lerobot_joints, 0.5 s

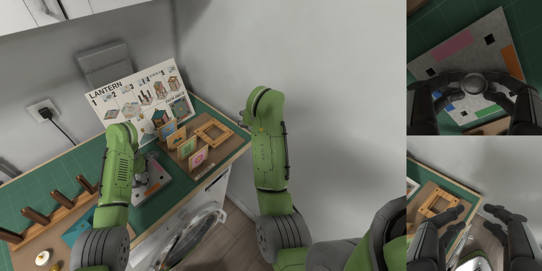R joints 5 -17 76 71 129 118 -114, 583 -291 199, 52 -24 -82, -43 -90 0, 34, tips 18 -25 146, 18 25 147, -18 25 147, -18 -25 147. L joints -4 -3 61 46 133 132 140, 535 159 18, -1 -2 -100, -100 -6 1, 31, tips 19 23 130, 18 -24 130, -18 -24 130, -18 24 130. Torso joints 739. Base. Camera 110 -14 715, 65 -11 -75, -17 -98 0
{"right_j1.pos": 5.0, "right_j2.pos": -16.9, "right_j3.pos": 75.6, "right_j4.pos": 70.9, "right_j5.pos": 128.9, "right_j6.pos": 118.0, "right_j7.pos": -114.1, "right_grip.pos": 27, "right_thumb_x.pos": 18.4, "right_thumb_y.pos": -24.7, "right_thumb_z.pos": 146.4, "right_index_x.pos": 18.4, "right_index_y.pos": 25.0, "right_index_z.pos": 146.8, "right_middle_x.pos": -18.4, "right_middle_y.pos": 25.0, "right_middle_z.pos": 146.8, "right_ring_x.pos": -18.4, "right_ring_y.pos": -25.2, "right_ring_z.pos": 146.5, "left_j1.pos": -4.3, "left_j2.pos": -3.3, "left_j3.pos": 61.4, "left_j4.pos": 45.8, "left_j5.pos": 132.8, "left_j6.pos": 131.7, "left_j7.pos": 140.0, "left_grip.pos": 24, "left_thumb_x.pos": 19.4, "left_thumb_y.pos": 23.2, "left_thumb_z.pos": 130.3, "left_index_x.pos": 18.4, "left_index_y.pos": -23.6, "left_index_z.pos": 130.3, "left_middle_x.pos": -18.4, "left_middle_y.pos": -23.6, "left_middle_z.pos": 130.0, "left_ring_x.pos": -18.4, "left_ring_y.pos": 24.3, "left_ring_z.pos": 130.5, "t1.pos": 739.1, "forward.pos": 0.0, "left.pos": 0.0, "turn_left.pos": 0.0}

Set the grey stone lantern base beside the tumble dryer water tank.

{"right_j1.pos": 5.0, "right_j2.pos": -16.7, "right_j3.pos": 75.5, "right_j4.pos": 70.7, "right_j5.pos": 128.9, "right_j6.pos": 118.0, "right_j7.pos": -114.1, "right_grip.pos": 27, "right_thumb_x.pos": 18.4, "right_thumb_y.pos": -24.7, "right_thumb_z.pos": 146.3, "right_index_x.pos": 18.4, "right_index_y.pos": 25.5, "right_index_z.pos": 146.3, "right_middle_x.pos": -18.4, "right_middle_y.pos": 25.5, "right_middle_z.pos": 146.3, "right_ring_x.pos": -18.4, "right_ring_y.pos": -24.9, "right_ring_z.pos": 147.3, "left_j1.pos": -4.2, "left_j2.pos": -3.1, "left_j3.pos": 61.0, "left_j4.pos": 45.7, "left_j5.pos": 133.0, "left_j6.pos": 131.6, "left_j7.pos": 140.0, "left_grip.pos": 27, "left_thumb_x.pos": 19.1, "left_thumb_y.pos": 25.4, "left_thumb_z.pos": 130.5, "left_index_x.pos": 18.4, "left_index_y.pos": -25.6, "left_index_z.pos": 130.4, "left_middle_x.pos": -18.4, "left_middle_y.pos": -25.7, "left_middle_z.pos": 130.2, "left_ring_x.pos": -18.4, "left_ring_y.pos": 25.4, "left_ring_z.pos": 130.4, "t1.pos": 738.7, "forward.pos": -0.2, "left.pos": 0.1, "turn_left.pos": 0.0}
